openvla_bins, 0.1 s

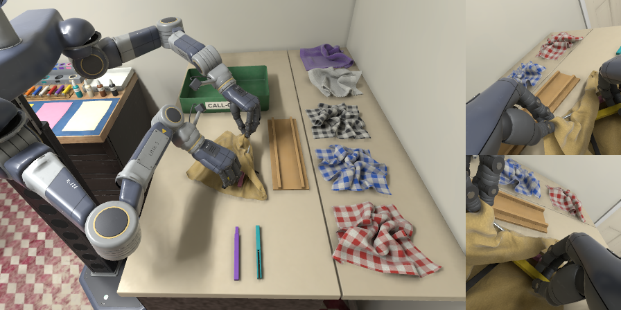R -8 58 834, 26 67 70, 87 15 -46, 7, tips 16 37 124, 22 60 125, 4 58 125, -12 55 121, -28 56 109. L 42 -71 862, 15 86 48, -83 -16 54, 0, tips 17 -40 125, 23 -53 127, 8 -50 126, -12 -47 122, -27 -49 109. Base. Camera 641, -7 -72 -70

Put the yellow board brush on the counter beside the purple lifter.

127 128 126 128 128 128 0 128 128 128 128 128 128 128 128 128 128 128 128 128 128 128 128 128 128 128 128 128 1 128 128 128 128 128 128 128 128 128 128 128 128 128 128 128 128 128 128
